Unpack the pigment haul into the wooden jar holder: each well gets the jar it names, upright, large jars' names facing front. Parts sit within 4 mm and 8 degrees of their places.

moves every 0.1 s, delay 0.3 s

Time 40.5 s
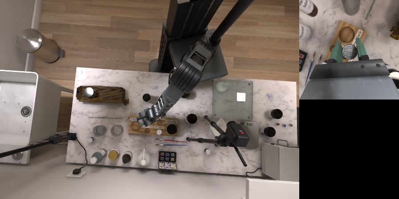C585 R484768239444576467449500586037e533653287

R509523483499494500500
R503520493
R500512499
hold
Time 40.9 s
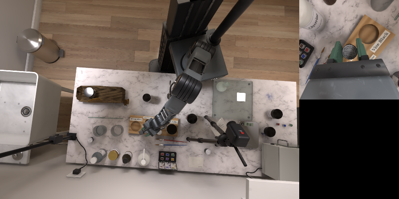C585 R491776224449576459437500578037e535661278

hold
R500500500
hold
R500502499
R499504498501500500500
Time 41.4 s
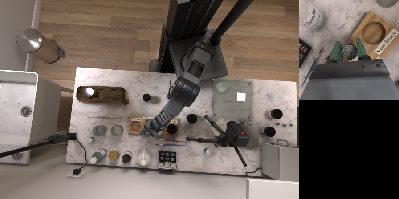C585 R492781223450575458436500577037e534665275

R499505498
R500506499
R501506500
R500506500
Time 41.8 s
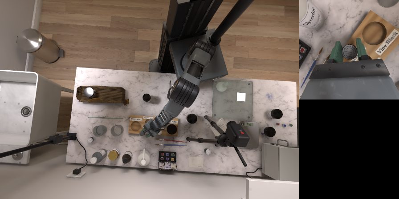C585 R491782222450576458436500577037e534666274

R500505500
R500505500
R500505500
R500504500
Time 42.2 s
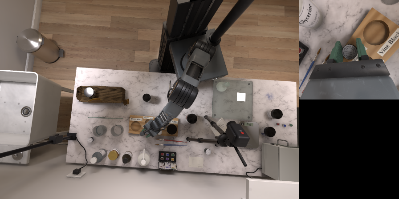C585 R492784222450576459436500577037e533668273

hold
hold
R500502501500500499521
hold
hold
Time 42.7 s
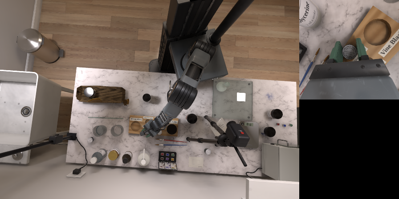C585 R492786222450576458436500577037e533670272

R500501500
hold
hold
hold
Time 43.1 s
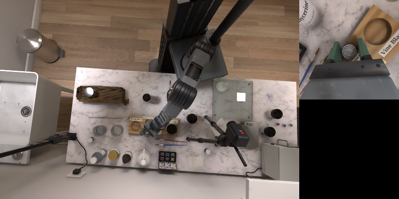C585 R492786222450576458436500577049e532670272

hold
R504487502
R508474502501499501500
R514467494501495501500
R519467485501491501500
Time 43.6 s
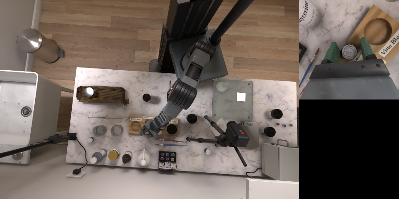C585 R492786222450576458436500577058e532670272

R522469478502489501500
R524471474502487502500
R525473472501486502500
R526475472501485501500
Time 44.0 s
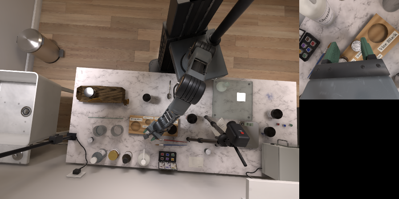C585 R498772219453576455429498571058e538660277

R527476473501485500500
R527477473501485500500
R527479474500485501500
R527481476500485500500
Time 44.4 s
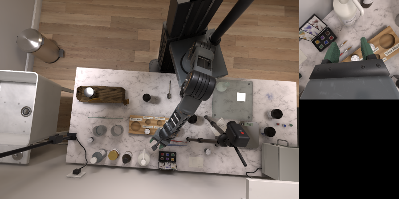C585 R510761207462576448416495554058e545654279

R527484478500485500500
R525486480501485500500
R518490486501488499500
R513493489500492499500
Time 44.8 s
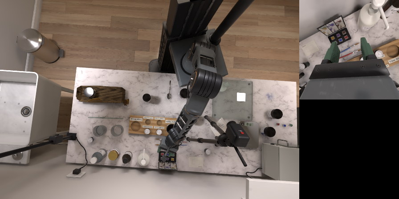C585 R521752196474576441406494534058e550651281

R511494490499493499500
R510495491499493499500
R511496492499492499500
R515496490499489499500
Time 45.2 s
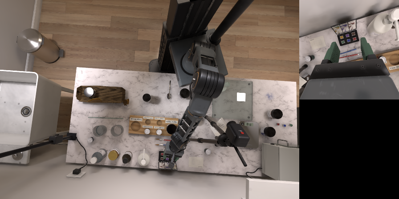C585 R529748190484577438402495518058e552651280

R519496488500486499500
R520497488500485498500
R519498490500485498500
R518499492500485498500
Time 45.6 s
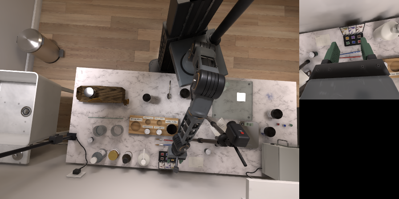C585 R535746186494577436400496504058e553651280

R518500493500484498500
R517501495500485498500
R516502497500485498500
R516502497500485498500
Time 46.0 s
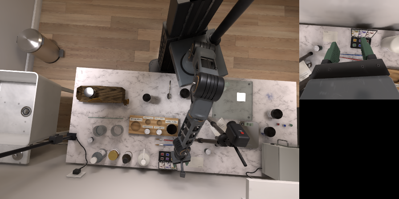C585 R543746182511577437402499481058e553653278

R515503498500485498500
R516503499499485498500
R516504500498485497500
R516504499499485497500
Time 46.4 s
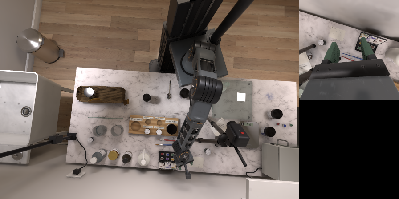C585 R550747181527577442409502460058e552656275

R515504500499485498500
R516505501498485498500
R517506501498485497500
R517507501498485497500
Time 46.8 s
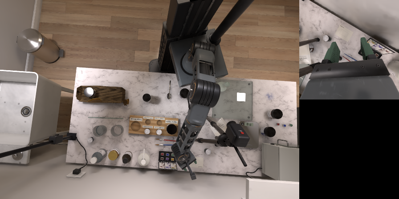C585 R557748180542574448420504440058e552659272

R517506501498485497500
R517507502498485498500
R517508503498486498500
R517508503498486497500
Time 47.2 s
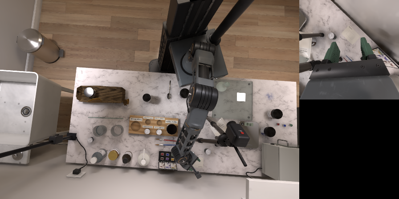C585 R565751181556571457436504423058e551664269

R518508504498485497500
R518510505498485497500
R517510505498485497500
R517511506498486497500
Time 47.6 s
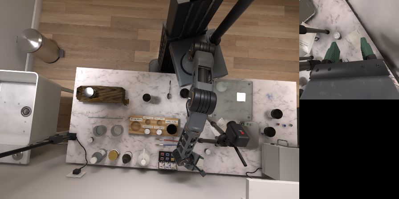C585 R572754182567567469455504411058e552669265

R517511506498486497500
R518512507498485497500
R518514508498485497500
R518517509498486497500
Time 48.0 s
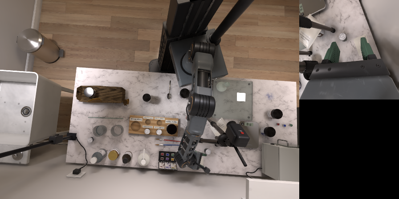C585 R580759185575564483475503403058e553676261

R518519508499488497500
R517522506499492498500
R513520503499496499500
R506510501
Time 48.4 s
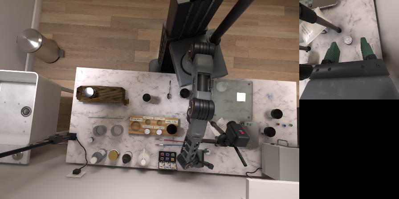C585 R588765188580560498497500400058e556684258

R501502500
hold
hold
R505510502
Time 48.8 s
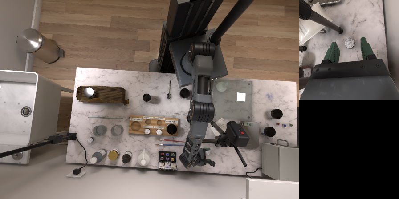C585 R592772189581559502503499400058e558691256

R511520504
R515526504
R515526502
R512523501
R508516500
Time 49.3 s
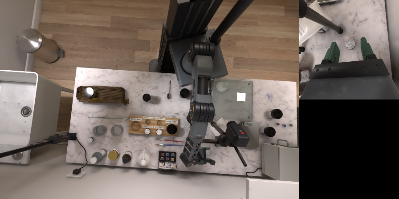C585 R594776190581559502503499400058e559693255

R504508500
hold
hold
R500500500
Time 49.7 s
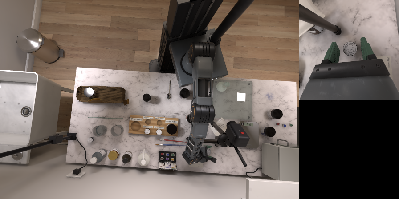C585 R600785191581559502503500400058e562700254

R500500500500500500469
hold
hold
hold
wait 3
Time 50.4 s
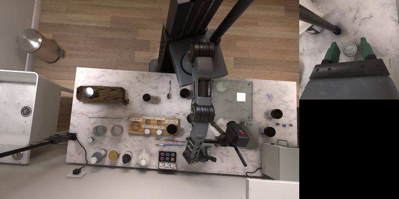C585 R600786191581559502503499400054e562701254

hold
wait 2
R499488499
R497475496500501500500
R488468487500504500500
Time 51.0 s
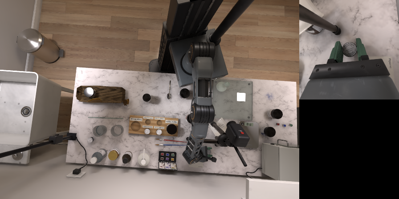C585 R600786191581559502503499400037e562701254

R478468478500508500500
R467472474500511500500
R460478477500513499500
R454483486500513499500
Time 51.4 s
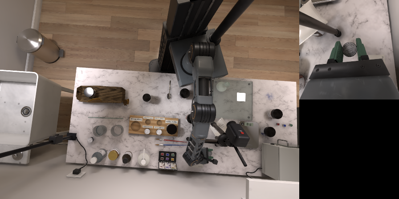C585 R598778188581559500500499400037e561695255

R450486496500512500500
R450490509500511500500
R453493518500510500500
R457494526500509500500
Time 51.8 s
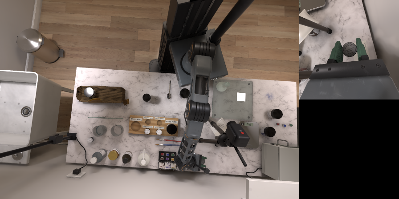C585 R581768179580558485482500402037e553692256

R460495532500508500500
R462496536501508500500
R465496538501508500500
R467496540500509500500
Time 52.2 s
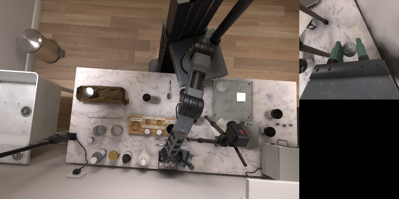C585 R561764186577558473467500406037e543681262

R468496541500510500500
R468497541501511500500
R468498540501512500500
R467501539500513500500
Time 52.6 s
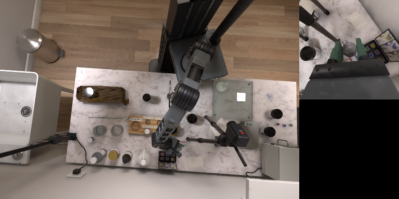C585 R545762202572558462454500411037e534670271

R467505539500514500500
R470514538500514500500
R474522535500513500500
R481529527500510500500
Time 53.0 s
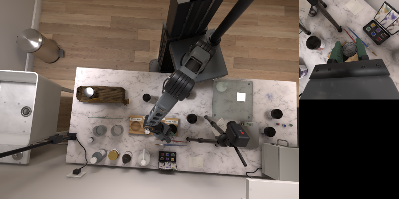C585 R530761219564558450438500421037e527662282

R489531519501506500500
R495528510501503500500
R498521503
R500511501
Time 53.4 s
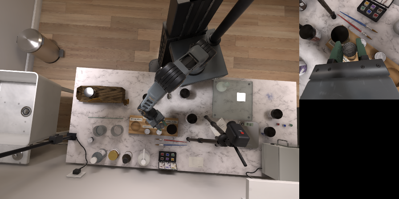C585 R519770234554558438425500434037e518663289

hold
R500500500
hold
hold
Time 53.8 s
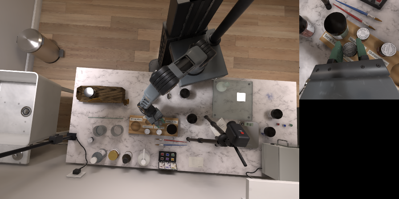C585 R518779237552558437423500436037e514670287

R500502499500500501500
R500504499
R500505499
R500506500
R500506500
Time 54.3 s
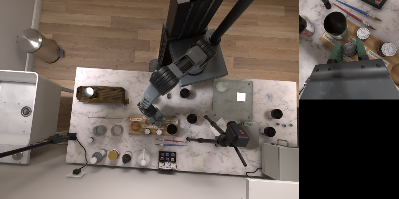C585 R518779237552558438423500436037e514670287

R500506500
R500505500
R500505500
R500505500
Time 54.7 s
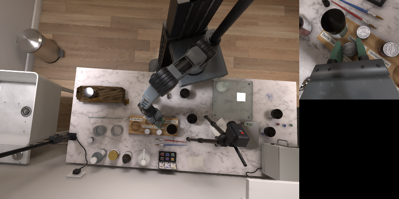C585 R518782236552559438423500436037e513672286

R500503500
hold
hold
R500500500
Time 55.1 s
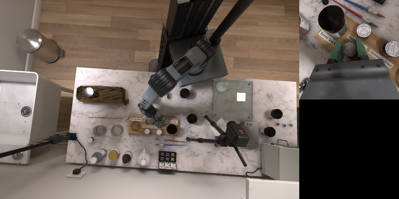C585 R518784236552558438423500436037e512674286

hold
hold
hold
R500500500500500500521
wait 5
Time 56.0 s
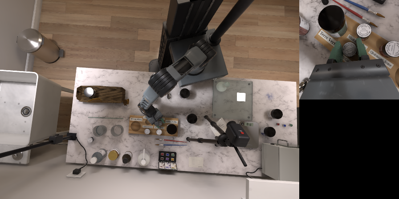C585 R518784236552559438423500436043e512674286

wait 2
R497490504
R494477508501500500500
R496464508502501500500
R501456505504501501500
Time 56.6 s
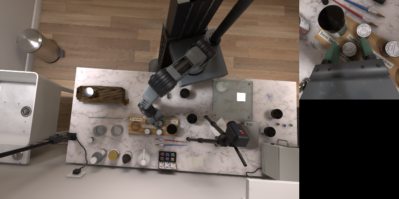C585 R518784236552559437423500436058e512674286

R508452502506502501500
R515451499507503501500
R519452497506503501500
R521453497506504501500
